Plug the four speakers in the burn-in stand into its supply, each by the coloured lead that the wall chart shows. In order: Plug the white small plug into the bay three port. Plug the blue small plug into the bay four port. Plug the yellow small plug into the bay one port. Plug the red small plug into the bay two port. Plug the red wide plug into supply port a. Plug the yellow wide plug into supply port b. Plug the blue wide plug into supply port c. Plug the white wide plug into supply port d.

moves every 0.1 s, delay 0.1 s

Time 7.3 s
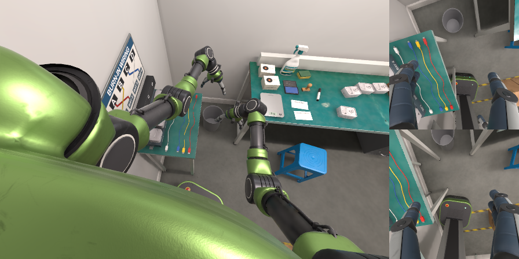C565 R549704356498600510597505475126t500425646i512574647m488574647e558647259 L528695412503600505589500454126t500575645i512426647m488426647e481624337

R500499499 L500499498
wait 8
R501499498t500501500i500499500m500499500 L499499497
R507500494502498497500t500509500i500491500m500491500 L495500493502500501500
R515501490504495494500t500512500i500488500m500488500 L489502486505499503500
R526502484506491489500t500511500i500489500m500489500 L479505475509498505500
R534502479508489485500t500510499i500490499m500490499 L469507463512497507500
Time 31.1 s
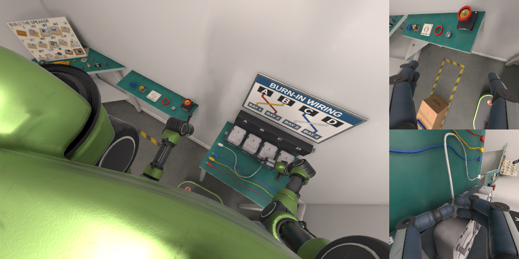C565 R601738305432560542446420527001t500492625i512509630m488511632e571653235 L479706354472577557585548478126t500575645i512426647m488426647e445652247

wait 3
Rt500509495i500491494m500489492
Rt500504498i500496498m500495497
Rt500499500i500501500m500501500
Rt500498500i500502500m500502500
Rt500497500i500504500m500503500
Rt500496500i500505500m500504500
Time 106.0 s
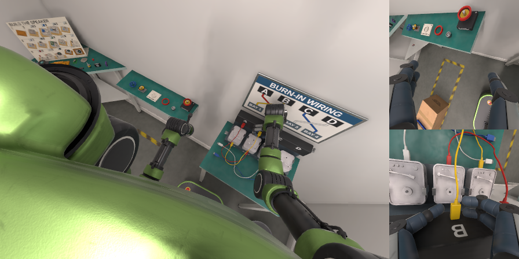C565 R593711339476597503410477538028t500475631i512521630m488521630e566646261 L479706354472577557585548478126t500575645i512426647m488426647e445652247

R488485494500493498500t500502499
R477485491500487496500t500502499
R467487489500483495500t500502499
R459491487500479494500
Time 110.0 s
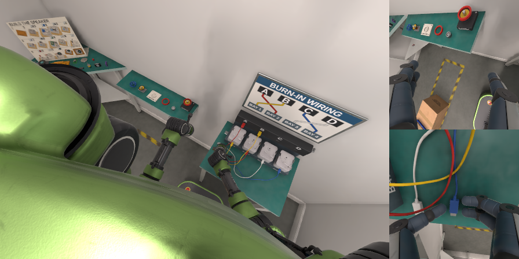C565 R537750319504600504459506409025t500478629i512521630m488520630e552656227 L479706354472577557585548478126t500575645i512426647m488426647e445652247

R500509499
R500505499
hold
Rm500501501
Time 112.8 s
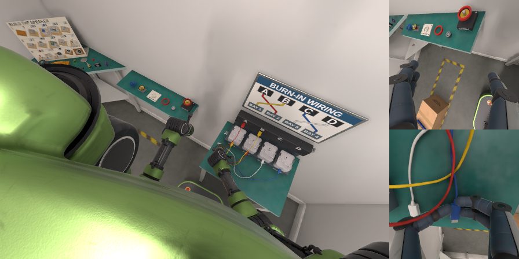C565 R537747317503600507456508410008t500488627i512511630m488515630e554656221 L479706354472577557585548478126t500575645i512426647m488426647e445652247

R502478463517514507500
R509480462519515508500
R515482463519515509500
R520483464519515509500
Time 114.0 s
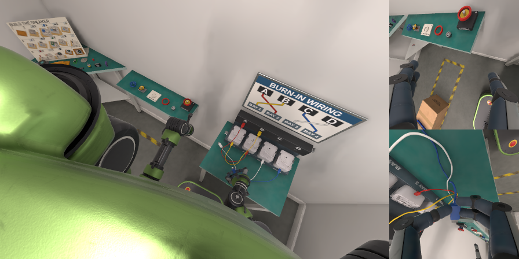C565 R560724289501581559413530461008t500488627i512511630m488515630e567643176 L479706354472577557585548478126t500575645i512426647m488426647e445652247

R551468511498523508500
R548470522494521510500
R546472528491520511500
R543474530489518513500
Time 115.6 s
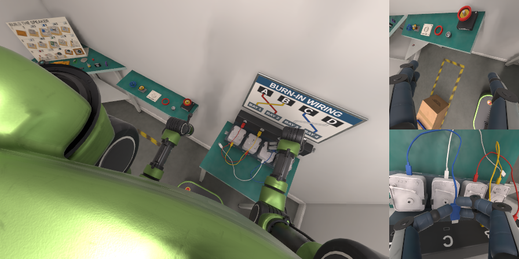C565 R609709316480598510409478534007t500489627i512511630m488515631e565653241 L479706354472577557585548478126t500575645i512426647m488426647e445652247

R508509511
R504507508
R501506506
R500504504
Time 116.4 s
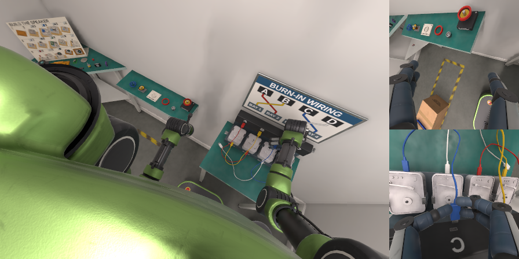C565 R612713320477597506411476539007t500489627i512511630m488515631e568651248 L479706354472577557585548478126t500575645i512426647m488426647e445652247

R502499503499501502500
R505498507497502503500
R507497509497502503500
R506498508
R505498507
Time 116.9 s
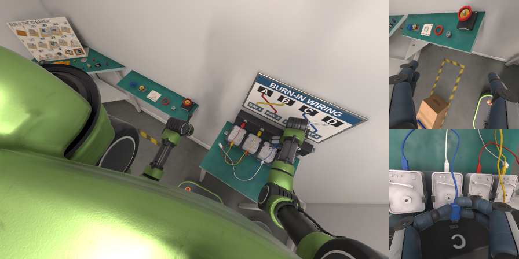C565 R613712323474597504412475541007t500489627i512511630m488515631e571649253 L479706354472577557585548478126t500575645i512426647m488426647e445652247

R505498507
R505498508
R506497509
R507497511
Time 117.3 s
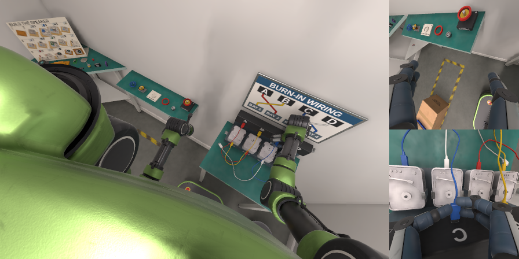C565 R615712325474596503413475542007t500489627i512511630m488515631e573647256 L479706354472577557585548478126t500575645i512426647m488426647e445652247

R508497512
R507497511
hold
hold
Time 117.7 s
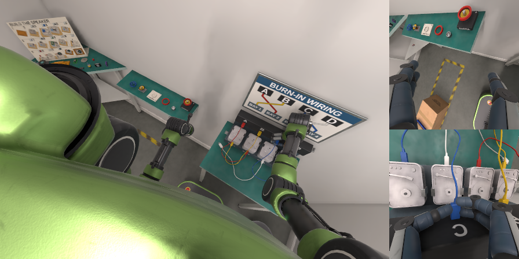C565 R616712327473596503413475542007t500489626i512511630m488515631e574646258 L479706354472577557585548478126t500575645i512426647m488426647e445652248

R502497503
R500498500
R499499498
R498499497
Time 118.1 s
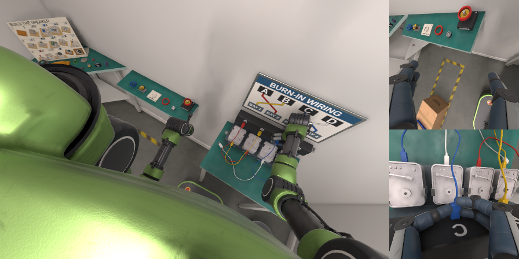C565 R616712326474596504413475542007t500489627i512511630m488515631e573647256 L479706354472577557585548478126t500575645i512426647m488426647e445652247

hold
hold
hold
hold
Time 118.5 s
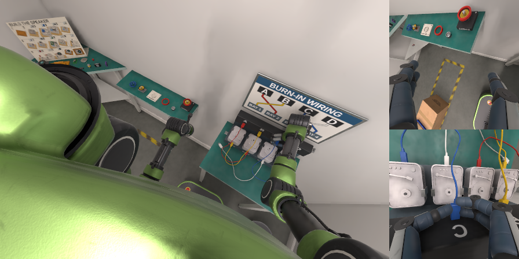C565 R615712325474596504413475542007t500489627i512511630m488515631e572647255 L479706354472577557585548478126t500575645i512426647m488426647e445652246

hold
Rt500510494i500491495m500488493
Rt500500499i500501499m500497497
Rt500488502i500511501m500507499
Rt500484503i500515501m500511499
Rt500484502i500514501m500511499
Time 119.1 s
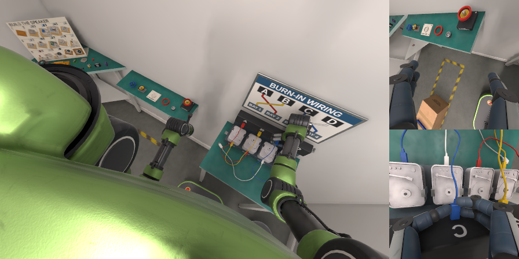C565 R615712325474596504413475542023t500480628i512519630m488520630e573647255 L479706354472577557585548478126t500575645i512426647m488426647e445652246

Rt500492501m500507500
Ri500503500m500502500
hold
R500498499t500501500
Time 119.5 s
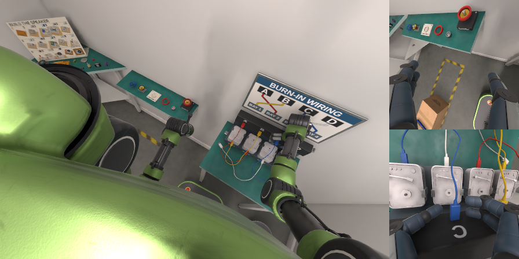C565 R615712325474596504413475542038t500472629i512527630m488527630e573647255 L479706354472577557585548478126t500575645i512426647m488426647e445652247

R501495499
R499491498501499499500
R496487498503497498500
R488486498506494495500
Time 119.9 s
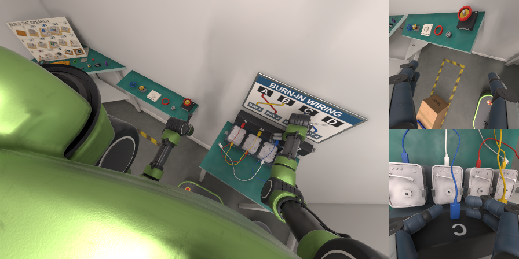C565 R615711325474597504412475541037t500473629i512527630m488526630e572648254 L479706354472577557585548478126t500575645i512426647m488426647e445652246

R479487497510491492500
R471490496513489489500
R467491496516487488500
R465494497517486487500
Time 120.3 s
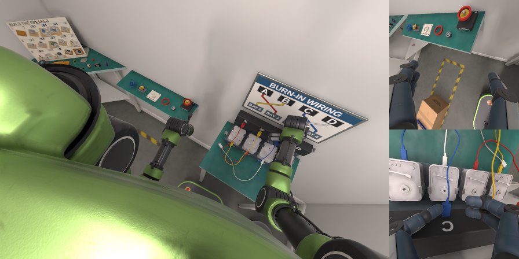C565 R607706325484598515406481527037t500473629i512527630m488526630e564653243 L479706354472577557585548478126t500575645i512426647m488426647e445652246

R465496500517486487500
R464499502517486488500
R464500504517485488500
R462501504517485488500
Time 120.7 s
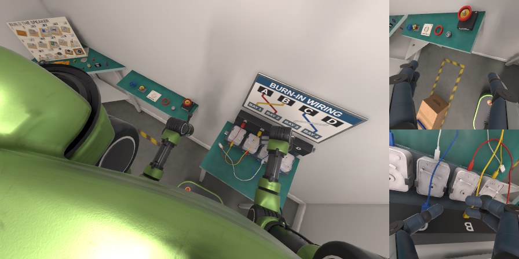C565 R598706326494595529401490511037t500473629i512527630m488526630e556656228 L479706354472577557585548478126t500575645i512426647m488426647e445652247

R461501505517485488500
R458501505516484488500
R456502506516483488500
R453502507514482488500
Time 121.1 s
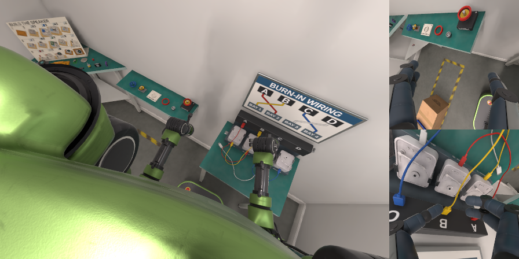C565 R585706328500589546400504493037t500473629i512527630m488526630e553656215 L479706354472577557585548478126t500575645i512426647m488426647e445652247

R449502508512481488500
R446502509509480489500
R443503510506478489500
R442502510501478490500
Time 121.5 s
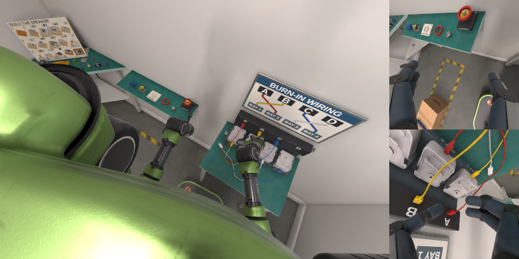C565 R568707332501582557406520473037t500473629i512527630m488526630e554655209 L479706354472577557585548478126t500575645i512426647m488426647e445652247

R442502511497478490500
R444501511493478491500
R447501511489479491500
R451501511487480492500
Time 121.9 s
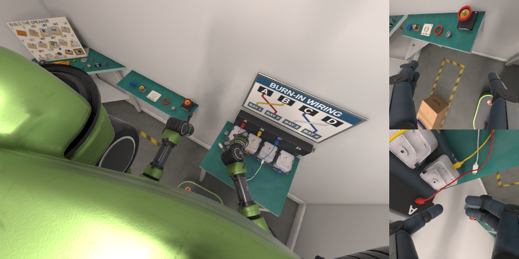C565 R549707335497585553418529450037t500473629i512527630m488526630e555656214 L479706354472577557585548478126t500575645i512426647m488426647e445652247

R455502510485482492500
R462510510484482492500
R473522510483483491500
R484538510483484491500
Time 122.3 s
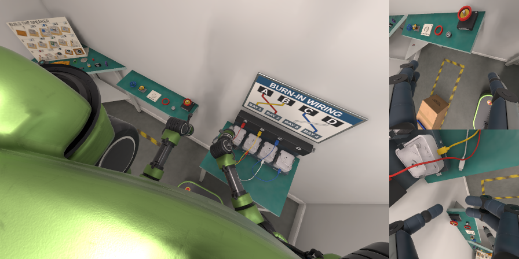C565 R535710338496593537434526430037t500473629i512527630m488526630e552656225 L479706354472577557585548478126t500575645i512426647m488426647e445652247

R495553511484485492500
R504559509484486493500
R510558506485487493500
R515548500487488495500
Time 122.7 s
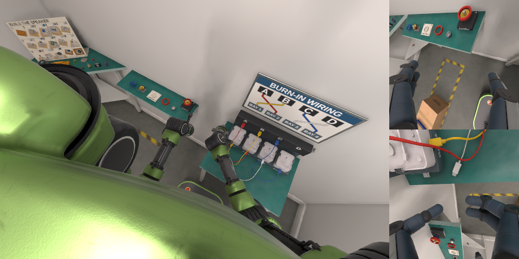C565 R534729342502599517451515414037t500473629i512527630m488526630e549654238 L479706354472577557585548478126t500575645i512426647m488426647e445652247

R520536493489490496500
R521523489492493498500
R518514488494495498500
R512507491
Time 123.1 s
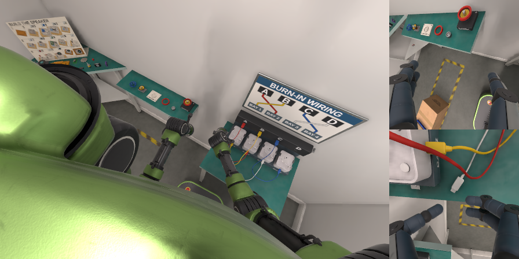C565 R540739339504600506460507408037t500473629i512527630m488526630e549654241 L479706354472577557585548478126t500575645i512426647m488426647e445652247

R508504494
hold
hold
hold
